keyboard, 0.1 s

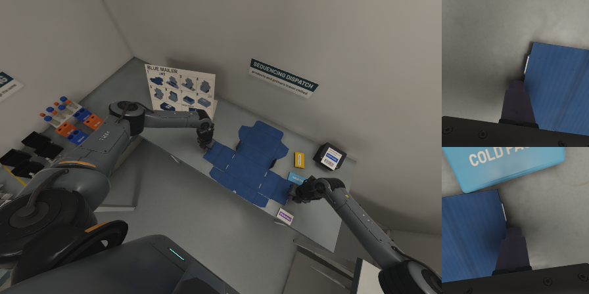R 387 849 66, 2 100 -1, 85 -3 -52, 0. L -84 849 351, -2 100 1, 86 3 -52, 0. Base. Camera 1667, 0 92 39, 100 0 0

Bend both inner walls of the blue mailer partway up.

R> a3 r8 w2 L> d3 r8 s1
